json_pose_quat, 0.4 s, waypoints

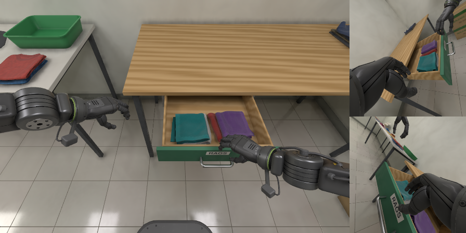R 357 -173 826, 24 24 -94, 67 66 34, 36, tips 12 15 104, 17 64 105, 3 64 105, -10 64 102, -23 66 92. L 418 169 922, 15 -19 -97, -63 74 -24, 35, tips 13 -16 104, 17 -63 105, 3 -63 105, -10 -63 102, -23 -65 91. Base. Head 0 52. Camera 127 0 1320, 61 0 -79, 0 -100 0
{"right": {"position": [0.357, -0.173, 0.826], "rotation": [0.068, 0.380, 0.909, 0.159], "gripper": 0.036, "thumb": [0.012, 0.015, 0.104], "index": [0.017, 0.064, 0.105], "middle": [0.003, 0.064, 0.105], "ring": [-0.010, 0.064, 0.102], "little": [-0.023, 0.066, 0.092]}, "left": {"position": [0.418, 0.169, 0.922], "rotation": [0.040, -0.341, 0.932, -0.114], "gripper": 0.035, "thumb": [0.013, -0.016, 0.104], "index": [0.017, -0.063, 0.105], "middle": [0.003, -0.063, 0.105], "ring": [-0.010, -0.063, 0.102], "little": [-0.023, -0.065, 0.091]}, "base": [0.000, 0.000, 0.000], "head": [0.001, 0.909]}

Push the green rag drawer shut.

{"right": {"position": [0.338, -0.169, 0.779], "rotation": [0.097, 0.450, 0.869, 0.180], "gripper": 0.038, "thumb": [0.012, 0.014, 0.104], "index": [0.017, 0.065, 0.105], "middle": [0.003, 0.065, 0.105], "ring": [-0.010, 0.065, 0.102], "little": [-0.024, 0.067, 0.092]}, "left": {"gripper": 0.034, "thumb": [0.012, -0.015, 0.104]}, "head": [0.003, 0.909]}
